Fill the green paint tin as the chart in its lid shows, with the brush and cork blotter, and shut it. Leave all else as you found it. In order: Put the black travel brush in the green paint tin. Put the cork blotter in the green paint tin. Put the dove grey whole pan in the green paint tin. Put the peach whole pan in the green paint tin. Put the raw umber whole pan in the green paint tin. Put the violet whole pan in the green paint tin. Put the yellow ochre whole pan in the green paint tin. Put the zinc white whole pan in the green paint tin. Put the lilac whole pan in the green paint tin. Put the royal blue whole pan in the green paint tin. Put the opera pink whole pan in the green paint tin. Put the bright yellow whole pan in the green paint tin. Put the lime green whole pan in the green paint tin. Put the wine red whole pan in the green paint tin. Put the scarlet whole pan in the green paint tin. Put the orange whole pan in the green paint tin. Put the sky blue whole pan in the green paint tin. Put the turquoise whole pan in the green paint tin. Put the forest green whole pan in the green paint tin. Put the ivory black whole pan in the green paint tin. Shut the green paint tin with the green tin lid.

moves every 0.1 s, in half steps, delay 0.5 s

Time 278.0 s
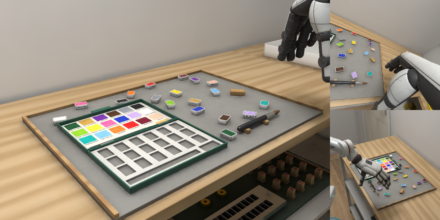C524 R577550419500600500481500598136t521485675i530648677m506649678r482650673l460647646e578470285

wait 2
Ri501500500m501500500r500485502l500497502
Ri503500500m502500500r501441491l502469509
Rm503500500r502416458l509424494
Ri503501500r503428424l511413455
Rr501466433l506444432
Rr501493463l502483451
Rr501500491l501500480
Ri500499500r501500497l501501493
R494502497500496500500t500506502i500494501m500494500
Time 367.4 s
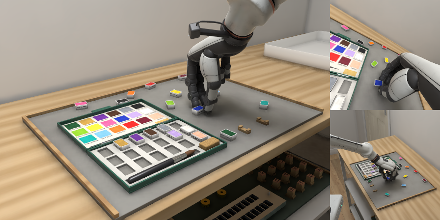C524 R523577428500600502464498593013t521548676i534584678m509582677r486557588l470557579e600469326

R470486454505452493500
R470488452505452493500
R472490454508452495500
R472494454508452495500
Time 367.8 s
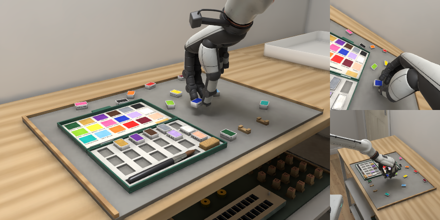C524 R522570426501600504457497590013t521548676i534584678m509582677r486558585l470558576e603469323

R474496456508454497500
R474496456506456497500
R474498456506456499500
R474500458506456499500
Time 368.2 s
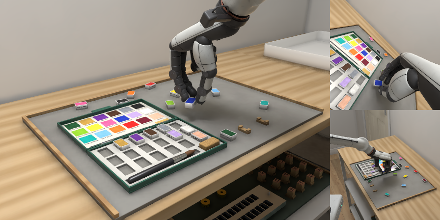C524 R515567417506599510429497570013t521548676i534584678m509582677r486559584l469558576e606470320

R476502458508456499500
R476502458508456501500
R478502458506458503500
R478504458506458503500
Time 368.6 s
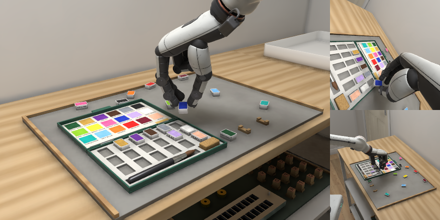C524 R510566409505598518411496545013t521548676i534584678m509582677r485559584l469558576e608470318

R478508460506458503500
R481514466506462501500
R488516475504472502500
R493516485500484502500
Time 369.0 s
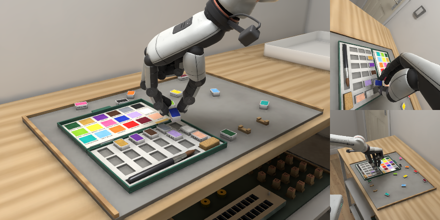C524 R503566400499596526401496510013t521548676i534584678m509582677r485559584l469558576e609470318

hold
R500502498498498502500
hold
hold
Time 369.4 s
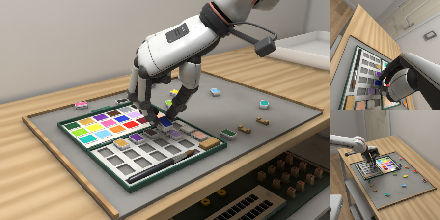C524 R497567392489594531402495479013t521548676i534584678m509582677r485559584l469558576e608470319

R502514502498504500500
R502526502496506500500
R502524500
R502508496
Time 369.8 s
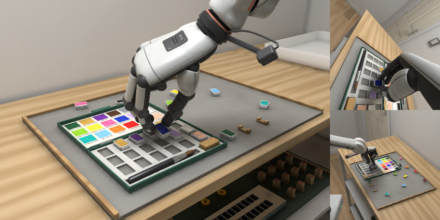C524 R496569390486594531404495472013t521548676i534584678m509582677r485559584l469558576e606470320

R503500494
R503500494t501503499
Rt500501500i500499500
Rt500499500i500501500m500501500
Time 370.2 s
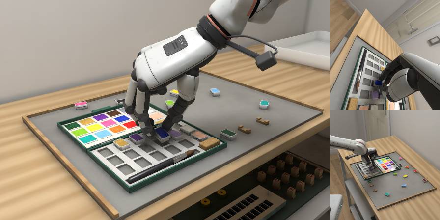C524 R496572390486595529404494474013t521548676i534584678m509582677r485559584l469558576e605470321

R502500500t500499500i500502500m500502500
Rt501498500i500502500m500503500
R502500500t501498500i500502500
hold
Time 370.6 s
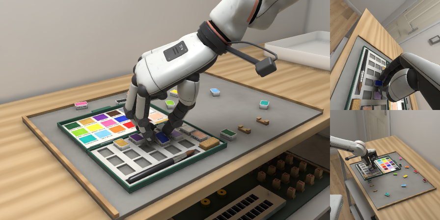C524 R496574389486595529404494474013t521548676i534584678m509582677r485559584l469558576e605470321

Rt500498500i500501500
R502498500
R502492500t500498500
R500486500
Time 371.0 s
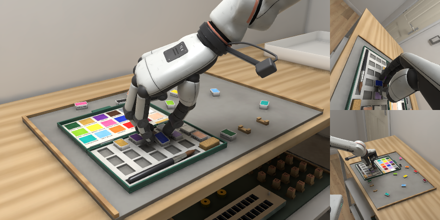C524 R496574389486595529404494474016t520547676i534585678m509583677r485559584l469558576e605470321

R500478500i500502500m500501500r500499501l500499501
R502474500t500501501i500501500m500502501r500498504l500499502
R502482500i499501500m500502501r500497505
R502492500t500501500m500502501r500498505l500500502
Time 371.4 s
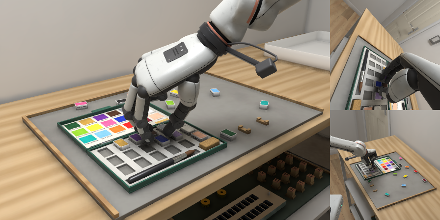C524 R496574389486595529404494474018t521546676i534587678m509585677r485559584l469558576e605470321

Rr500500503l501500502
Rr500500503l501500502
Rt500498500i500502500m500503500r500500503l501500502
R496492504500504500500t500495500i500504499m500505500r500500503l500500502
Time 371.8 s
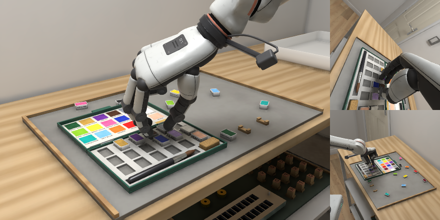C524 R496570389486595529404494474021t521544676i534588678m509585677r486558585l469557577e607470320

R491486509500510500500r500501502l500500502
R483484516498520500500l500500502
R478488522496526500500
R472488525496530500500l501499502
R470490525496530500500
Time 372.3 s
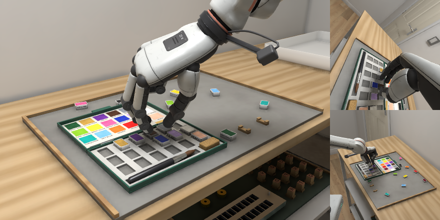C524 R496569388486595529404494474021t521545676i533588678m509587678r486556591l469557580e607470320

R472492525496530500500
R472494525496530500500
R474494524498528502500
R474496522498526502500
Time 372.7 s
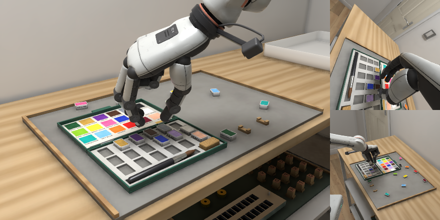C524 R493567392490595529401494488030t521541676i533592677m509592678r486557594l469557583e606470321

R474496524498528502500
R474498524498528500500
R474498526498530500500
R470498529496532502500
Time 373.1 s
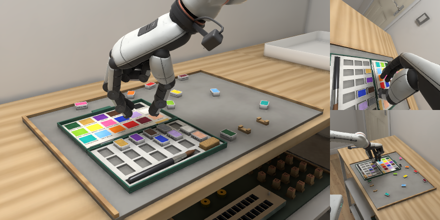C524 R487566397497596526400494508030t521541676i533592677m509592678r486557594l470556584e601469325

R465496533496538504500
R463498537496542504500
R456500544496548504500
R450502551496554504500
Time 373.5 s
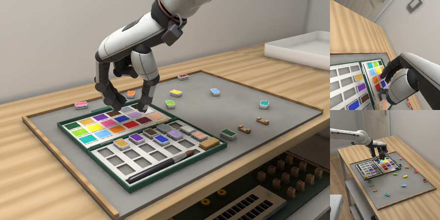C524 R481565402502597523405494531030t521541676i533592677m509592678r486557594l470556584e595470329

R446504553496558504500
R446504553497562506500
R446506553499562506500
R446508553501562508500
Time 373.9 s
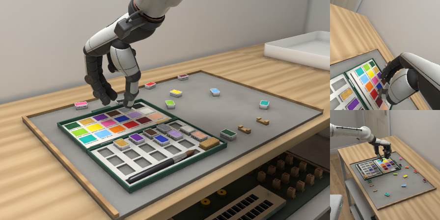C524 R473565409506598518417494556030t521541676i533592677m509592678r486557594l470556584e585471334

R450514551501558508500
R456516544501550506500
R467518533500538504500
R481516518500524504500
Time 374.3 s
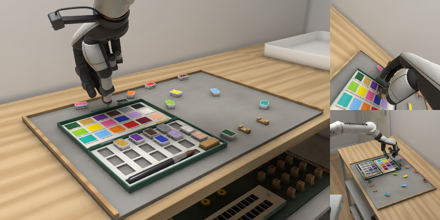C524 R462566420508599510448495586030t521541676i533592677m509592678r486557594l470556584e568478341

R493508507
R498502502502502500500
hold
hold
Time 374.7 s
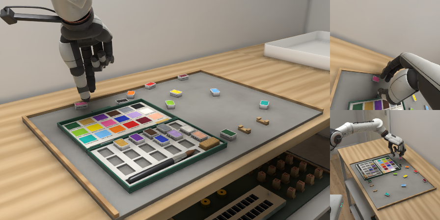C524 R451568431506600506490495599030t521541676i533592677m509592678r486557594l470556584e548492350

hold
hold
R504496498
hold
